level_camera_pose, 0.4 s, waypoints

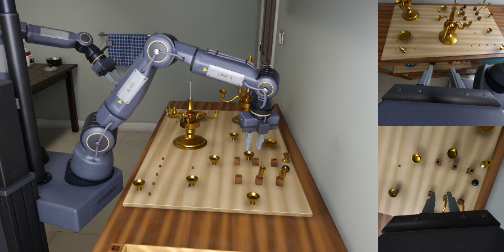R 203 447 986, -6 97 25, 97 0 24, 28. L -288 352 1402, 66 73 -17, -25 0 -97, 42. Base. Camera 581, 0 36 93, 100 0 0
R551612497494597525597500524028 L428588600566573483475500403042 B500500500

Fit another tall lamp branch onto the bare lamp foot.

R556620486503597526599500490028
